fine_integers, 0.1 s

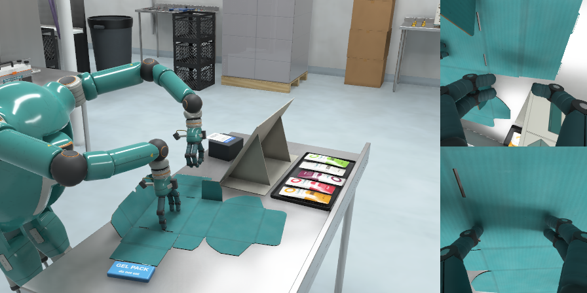R 553 -56 20, 14 2 -99, -1 100 2, 95, tips 0 -57 146, 12 55 146, -12 56 147. L 573 209 86, 13 -23 -96, 4 97 -22, 48, tips 0 33 129, 12 -32 131, -12 -32 131. Base. Camera 1009 -1302 797, -21 90 -37, 97 23 1
55320,-5559,1976,-63,30013,234,9497,0,-5664,14560,1151,5522,14609,-1152,5563,14666,57310,20854,8629,405,29841,-3405,4815,0,3333,12928,1152,-3188,13065,-1152,-3197,13082,0,0,0

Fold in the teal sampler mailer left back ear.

55206,-5490,1202,-96,30036,19,9737,0,-5602,14563,1151,6178,14580,-1151,5598,14638,55104,25124,7410,273,30366,-2454,4830,0,3354,12929,1151,-3184,13075,-1151,-3192,13077,-5,4,1
